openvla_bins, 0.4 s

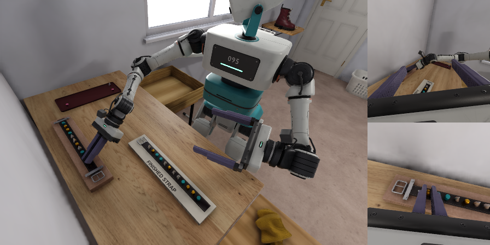R -385 145 745, -56 83 -3, -75 -49 44, 13. L 70 22 556, -89 -32 34, 44 -79 42, 128. Base. Camera 692, 8 -73 -68

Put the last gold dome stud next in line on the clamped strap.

128 128 128 128 128 128 55 128 128 128 128 128 128 255 128 128 128
